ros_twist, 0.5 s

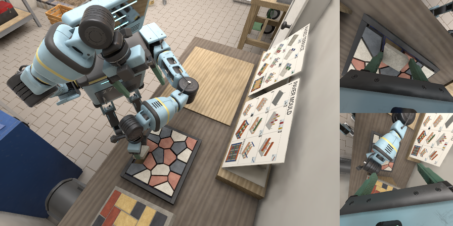R 471 11 495, 19 31 -93, 39 85 36, 110. L 466 -63 104, 0 0 -100, -82 57 0, 71. Base. Camera 847 -114 927, -49 28 -83, 51 86 -1

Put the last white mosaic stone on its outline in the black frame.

right_twist: {linear: {x: 0.000, y: 0.000, z: 0.000}, angular: {x: 0.00, y: 0.00, z: 0.00}}
right_gripper: {position: 0.110}
left_twist: {linear: {x: 0.006, y: -0.024, z: -0.003}, angular: {x: 0.01, y: 0.01, z: -0.04}}
left_gripper: {position: 0.062}
cmd_vel: {linear: {x: 0.000, y: 0.000}, angular: {z: 0.000}}
